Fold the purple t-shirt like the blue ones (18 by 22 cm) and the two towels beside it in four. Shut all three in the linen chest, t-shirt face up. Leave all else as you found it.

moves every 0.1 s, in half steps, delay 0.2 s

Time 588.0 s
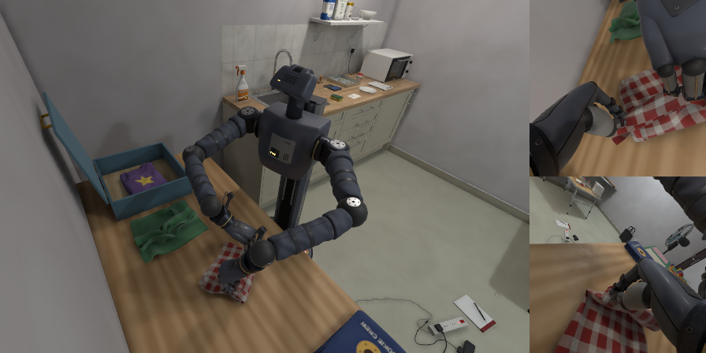C539 R504698395525596490590474466000t513543624i521547624m505554627r488547622l473549609e438655476 L493698360511599498598489485000t516463625i521451625m508450625r488453622l472451609e582635387

R469520511498500491500 L469518511499500496500
R471522509496500493500e488518523 L471520509499500496500e463502506
R474522509496500493500 L474522509499500496500
R472524511498500491500 L474522509499500496500
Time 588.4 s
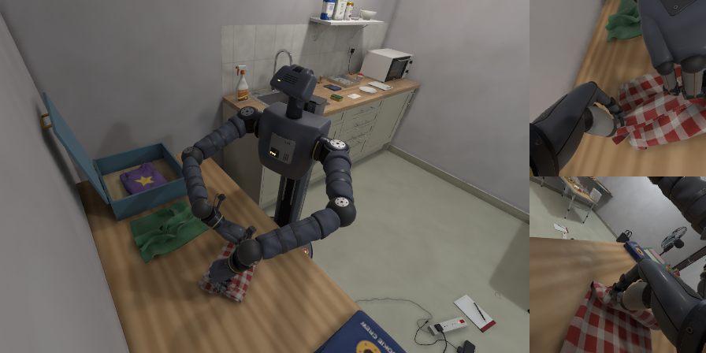C539 R498702398530595489589468467000t513543624i521547624m505554627r488547622l473549609e435661482 L486702362515599498598485485000t516463625i521451625m508450625r488453622l472451609e574637388

R474524509499500493500 L474524509499500496500
R475524508498500494500 L477524510499500496500
R481520509498500494500 L481520509499500496500
R487516506 L485514505
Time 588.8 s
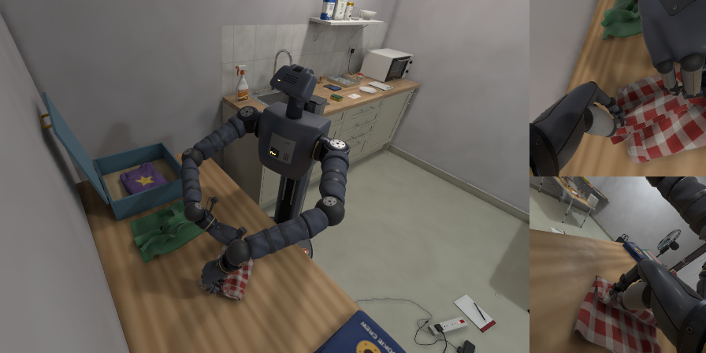C539 R492707399535593487587462467000t513543624i521547624m505554627r488547622l473549609e434665486 L480707364518598497597481485000t516463625i521451625m508450625r488453622l472451609e566639390

R491510502499500498500 L491510502499500498500
hold
L498502501
hold
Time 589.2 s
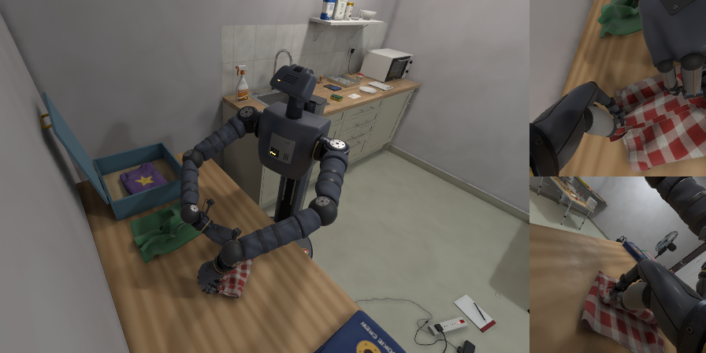C539 R489711400538591486586460468000t513543624i521547624m505554627r488547622l473549609e434668488 L477710365520598497597479485000t516463625i521450625m508450625r488453622l472451609e561641391

hold
R500486500501500504500 L500486500500500503500
R500470500504500507500 L502470499501500504500
R500454500505500512500 L503454500502500509500
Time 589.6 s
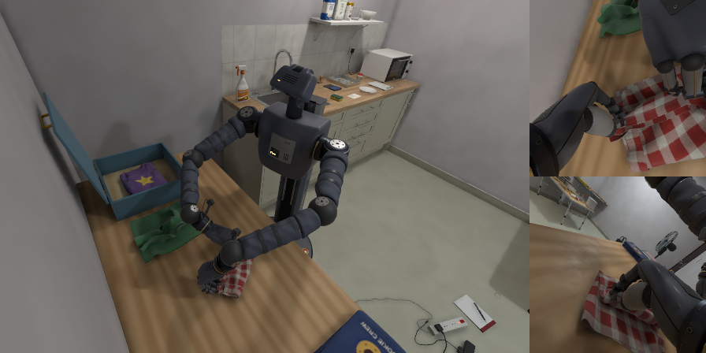C539 R489709400537592486586461468000t513543624i521547624m505554627r488547622l473549609e433668488 L477710365520598497597480485000t516463625i521451625m508450625r488453622l472451609e561640391

R501444502506500516500e484442488 L501442502502500511500e525472492
R501438502506500519500 L498438501502500511500e522470492
R498436501506500519500 L497438503501500510500e520474496
R494438502506500516500 L494440502502500509500e514474498
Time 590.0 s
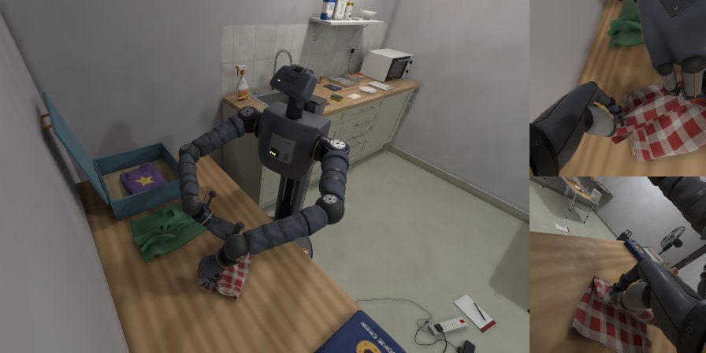C539 R489700401528596490589470466000t513543624i521547624m505554627r488547622l473549609e431660486 L477699365513599498598487485000t516463625i521451625m508450625r488453622l472451609e565637390

R491440502506500513500 L491438502502500509500e510476499
R490438504506500513500 L487440503501500507500
R488440505506500513500 L485442507502500506500
R485440505506500513500 L485442507502500506500
